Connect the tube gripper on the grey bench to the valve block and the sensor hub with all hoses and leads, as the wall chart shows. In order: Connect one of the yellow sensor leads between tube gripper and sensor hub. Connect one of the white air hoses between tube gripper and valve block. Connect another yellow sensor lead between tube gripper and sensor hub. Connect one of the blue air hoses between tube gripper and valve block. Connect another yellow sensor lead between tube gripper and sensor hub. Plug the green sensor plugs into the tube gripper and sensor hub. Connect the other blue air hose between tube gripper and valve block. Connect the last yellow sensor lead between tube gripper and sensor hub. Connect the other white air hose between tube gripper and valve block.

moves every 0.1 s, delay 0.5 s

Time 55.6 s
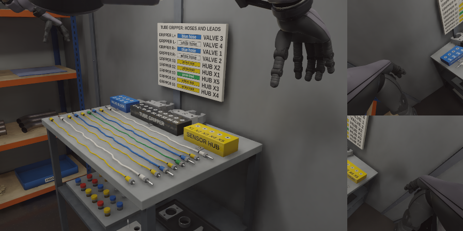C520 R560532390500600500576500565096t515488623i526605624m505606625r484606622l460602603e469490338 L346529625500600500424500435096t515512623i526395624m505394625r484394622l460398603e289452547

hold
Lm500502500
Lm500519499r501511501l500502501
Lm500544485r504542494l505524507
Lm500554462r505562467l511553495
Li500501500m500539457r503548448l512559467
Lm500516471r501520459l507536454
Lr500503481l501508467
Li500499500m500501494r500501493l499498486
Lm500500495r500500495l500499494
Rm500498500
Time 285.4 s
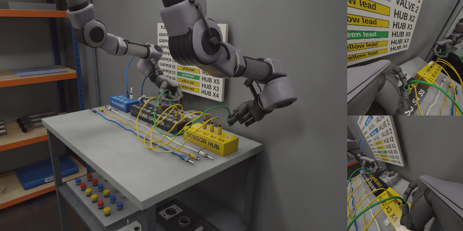C520 R546586471429568517533511594001t513534608i522556610m505545563r488543555l472540551e512515402 L497586527502569427403484482002t514467608i522445610m505455563r488457556l472460551e427514503

hold
hold
hold
R499500500
hold
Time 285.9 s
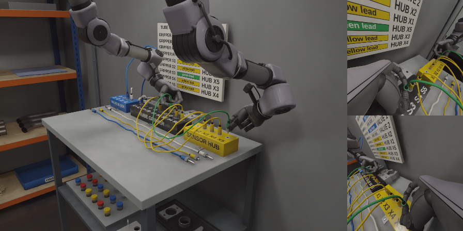C520 R546590470429569517533511594002t514534608i522556610m505545562r488543555l472540551e514515403 L497590527502569428403484482002t514467608i522445610m505455563r488457556l472460551e429513504

hold
hold
R500501500499500500500 L500501500
R500504500498500501500 L500503499501500501500
R501505500498500502500 L501505499502500501500
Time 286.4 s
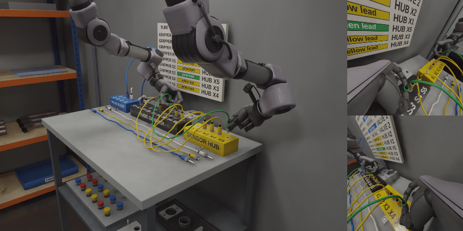C520 R546590470430569517533511594002t514533608i522556610m505545562r488543555l472540551e513515403 L497590527502569428403484481003t515468609i522445610m505455562r488457556l472459550e429514504

R501505500498500502500 L501506499502500501500
R501505500 L500505500
R500505500 L500505500
R500505501 L500506500
R500505500 L500505500
R500503500
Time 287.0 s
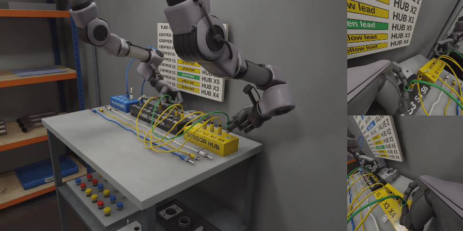C520 R546591470428568516533514593002t514533608i522556610m505545562r488543555l472540551e515514405 L498591527502570429403483481003t515468609i522445610m505455562r488457556l472459550e430514504

R500502499499500500500 Lt501493497m500500501
Rt502508497m500500501 Lt501492497i499508495
Rt502509496i499490493 Lt501491496i499509493
Rt502511496i499489493 Lt502490496i499511493
Rt502512495i499488492 L499501499501500500500t502489495i499511492
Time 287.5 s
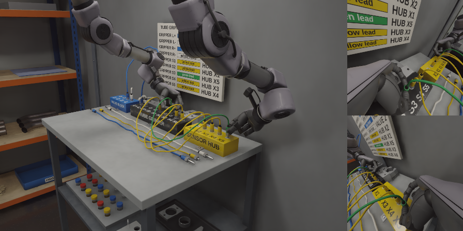C520 R546594471428568515533515593002t515533608i522556610m505545562r488543555l472540551e517512408 L498594527502571429403483481003t515468609i522445610m505455562r488457556l472459550e432512505

R499501499501500499500 L499501499504500499500t502489496i499511493
R499501499501500498500t502511496i499489493 L498501499507500498500t502491497i499510494
R499501499501499498500t502510496 L498501500508500498500i499509494
R498501500501499498500i499490494 L498501500508500498500
R499501500501500498500t502509497 Lt501492497
